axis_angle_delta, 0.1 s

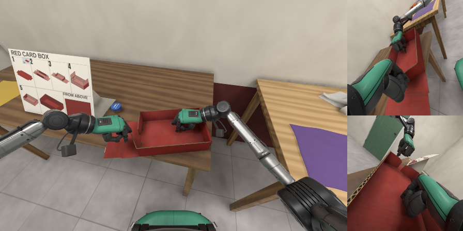R 478 -16 813, 3 43 -90, 6 90 43, 0, tips 21 44 80, 18 45 124, 6 44 74, -10 40 67, -23 38 59. L 396 189 863, 5 -14 -99, -44 89 -15, 0, tips 21 -44 80, 18 -48 124, 6 -43 74, -10 -40 66, -22 -39 60. Base. Head 0 42. Camera 130 0 1306, 66 0 -75, 0 -100 0

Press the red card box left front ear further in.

right position: 0.0 -0.1 -0.8; rotation: -0.95 0.30 0.05 0.6; thumb: 0.0 0.1 0.0; index: 0.1 -0.5 -0.2; middle: 0.0 0.0 0.0; ring: 0.0 -0.1 0.0; little: 0.0 0.0 0.0
left position: 0.1 0.0 -0.1; rotation: -0.11 0.88 0.46 0.2; thumb: 0.1 0.0 0.0; index: -0.1 0.0 0.0; middle: 0.0 0.0 0.0; ring: 0.0 0.0 0.0; little: 0.0 0.0 0.0
base: 0.0 0.0 0.0
head: -0.1 0.0
